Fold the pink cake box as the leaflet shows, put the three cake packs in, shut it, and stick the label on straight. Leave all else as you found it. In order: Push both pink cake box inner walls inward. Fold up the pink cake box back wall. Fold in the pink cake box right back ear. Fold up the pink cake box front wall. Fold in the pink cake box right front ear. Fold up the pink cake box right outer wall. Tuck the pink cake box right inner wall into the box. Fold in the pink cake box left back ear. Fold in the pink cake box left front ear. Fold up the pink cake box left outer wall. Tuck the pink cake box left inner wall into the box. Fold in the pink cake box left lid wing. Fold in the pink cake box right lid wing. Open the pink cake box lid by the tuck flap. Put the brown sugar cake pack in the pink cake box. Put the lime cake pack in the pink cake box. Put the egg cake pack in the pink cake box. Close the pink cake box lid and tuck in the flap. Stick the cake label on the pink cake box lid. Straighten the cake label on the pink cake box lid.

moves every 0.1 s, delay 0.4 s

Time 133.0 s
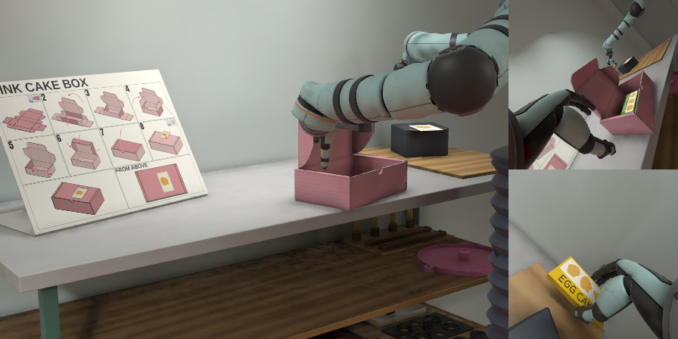C512 R595573790500600500445500584047t513509604i518569605m503569605e674527737 L532570614505587550501550413061t513498604i518424605m504423605e571529515

R500502446498495499500
R500503446498496499500
R500502447498496499500
R500502447498495499500
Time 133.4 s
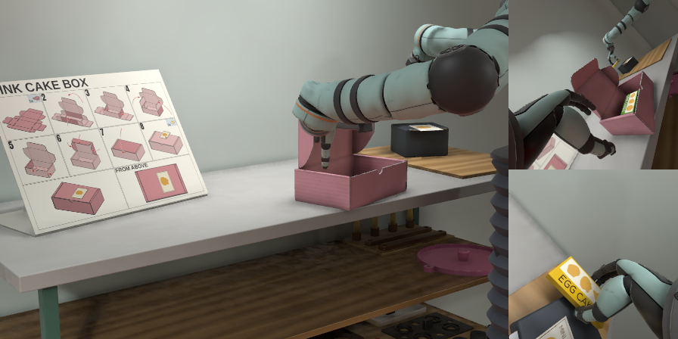C512 R598569769501600501441500581047t513509604i518569605m503569605e685527739 L533569614505587550501550413061t513498604i518424605m504423605e571529515

R500502446498495499500e490504498
R499502446499495499500
R499503446499495499500
R498503446498495499500
